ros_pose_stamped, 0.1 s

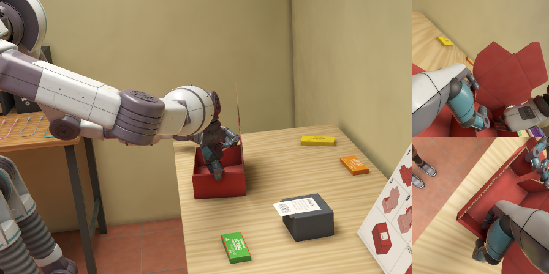R 634 36 53, 21 -71 -67, 2 69 -72, 16, tips 24 32 135, 26 82 133, 8 55 92. L 646 271 84, 12 -99 -11, -99 -12 4, 32, tips 23 -22 136, 24 -94 139, 9 -54 93. Base. Camera 640 -1611 823, -2 94 -35, 100 -1 -8
right_pose: {position: {x: 0.6339, y: 0.0363, z: 0.0534}, orientation: {x: -0.032, y: 0.915, z: -0.390, w: 0.104}}
right_gripper: {position: 0.0164}
right_thumb: {thumb_x: 0.0241, thumb_y: 0.0315, thumb_z: 0.1345}
right_index: {index_x: 0.0260, index_y: 0.0821, index_z: 0.1333}
right_middle: {middle_x: 0.0083, middle_y: 0.0546, middle_z: 0.0917}
left_pose: {position: {x: 0.6465, y: 0.2707, z: 0.0840}, orientation: {x: 0.567, y: -0.483, z: 0.489, w: 0.454}}
left_gripper: {position: 0.0324}
left_thumb: {thumb_x: 0.0235, thumb_y: -0.0215, thumb_z: 0.1361}
left_index: {index_x: 0.0237, index_y: -0.0943, index_z: 0.1386}
left_middle: {middle_x: 0.0085, middle_y: -0.0544, middle_z: 0.0927}
base: {forward: 0.0000, left: 0.0000, turn_left: 0.000}

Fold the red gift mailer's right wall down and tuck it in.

right_pose: {position: {x: 0.6349, y: 0.0320, z: 0.0521}, orientation: {x: -0.043, y: 0.888, z: -0.444, w: 0.111}}
right_gripper: {position: 0.0143}
right_thumb: {thumb_x: 0.0238, thumb_y: 0.0331, thumb_z: 0.1332}
right_index: {index_x: 0.0260, index_y: 0.0819, index_z: 0.1346}
right_middle: {middle_x: 0.0083, middle_y: 0.0547, middle_z: 0.0913}
left_pose: {position: {x: 0.6451, y: 0.2703, z: 0.0756}, orientation: {x: 0.565, y: -0.481, z: 0.492, w: 0.455}}
left_gripper: {position: 0.0341}
left_thumb: {thumb_x: 0.0170, thumb_y: -0.0217, thumb_z: 0.1363}
left_index: {index_x: 0.0208, index_y: -0.0965, index_z: 0.1387}
left_middle: {middle_x: 0.0086, middle_y: -0.0544, middle_z: 0.0928}
base: {forward: 0.0000, left: -0.0002, turn_left: -0.001}
